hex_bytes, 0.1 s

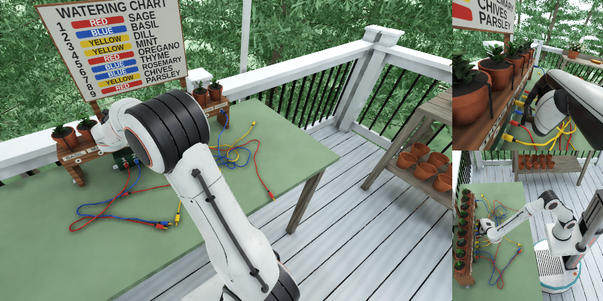R -268 594 695, -8 87 48, 83 -21 52, 0, tips 23 55 155, 26 75 158, 9 62 97, -14 59 87, -30 57 79. Base. Head -33 44. Camera 721, 0 69 72, 100 0 0

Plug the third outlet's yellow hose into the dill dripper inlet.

8137FC805800800800FFF80680F7F180A7E97F180180E7E88008008007F77FE7E5800800800800800
